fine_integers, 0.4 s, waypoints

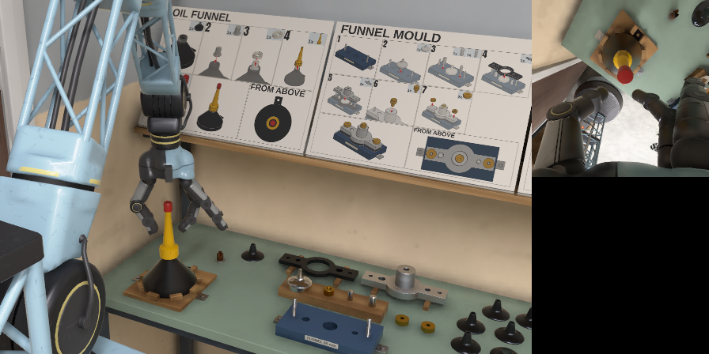R 619 210 1008, 1 0 -100, 65 -76 0, 40, tips 0 -33 176, 30 111 168, 0 31 178, -30 112 167. Camera -384 -530 1607, 83 42 -37, 46 -88 3
61927,21024,100784,29465,10813,90,4041,0,-3297,17584,3034,11081,16825,0,3075,17799,-3034,11161,16736

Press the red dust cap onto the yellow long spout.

59997,20318,102604,29501,10782,-26,5749,0,-4153,17554,3034,12475,15729,0,3821,17796,-3034,12374,15756
